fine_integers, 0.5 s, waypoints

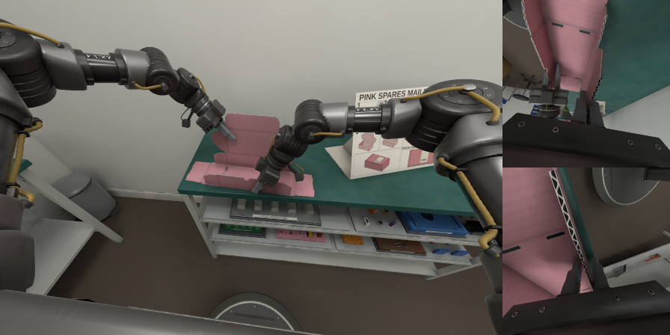R 490 29 20, -10 43 -90, -99 6 14, 20. L 606 126 143, -3 -64 -77, 100 -6 1, 2. Base. Head 6 46. Camera 130 9 485, 70 7 -71, 11 -99 0
48983,2891,2027,-19318,21126,5801,1977,60638,12632,14333,18744,17652,-6758,238,0,0,0,1068,7956

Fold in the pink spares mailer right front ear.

47295,856,9500,-18920,20628,5720,1963,60568,12628,13842,18771,17702,-6870,0,-6,0,1,1072,7954
